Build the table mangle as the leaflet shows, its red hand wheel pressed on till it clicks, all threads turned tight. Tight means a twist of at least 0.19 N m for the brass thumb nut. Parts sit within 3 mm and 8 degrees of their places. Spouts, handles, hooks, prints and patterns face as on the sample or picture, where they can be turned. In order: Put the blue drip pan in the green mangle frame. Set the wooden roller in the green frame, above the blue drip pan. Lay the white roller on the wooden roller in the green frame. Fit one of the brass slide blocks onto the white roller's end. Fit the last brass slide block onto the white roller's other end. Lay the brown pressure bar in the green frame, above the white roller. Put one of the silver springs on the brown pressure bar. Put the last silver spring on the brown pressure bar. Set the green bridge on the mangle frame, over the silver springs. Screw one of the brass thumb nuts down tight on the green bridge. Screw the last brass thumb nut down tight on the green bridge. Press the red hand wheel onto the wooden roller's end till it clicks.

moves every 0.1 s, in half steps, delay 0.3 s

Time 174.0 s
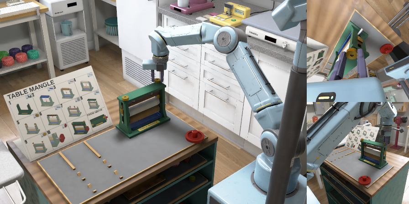C531 R509699628500600501600501493028e572632578

R494502489500594500500
R492502489500602500500
R491502491500604500500
R489502494500604500500
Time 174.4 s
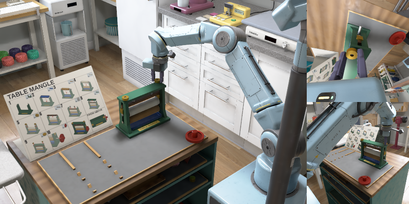C531 R509699627500600501588501452028e571631576

R503500504500466500500
R507500507500422500500
R507500505
hold
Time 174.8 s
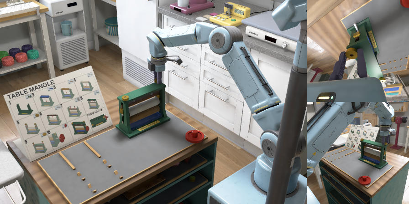C531 R507699625500600501537501407027e566629573

hold
R500500498500512500500
R498500498500524500500
R500500498500520500500
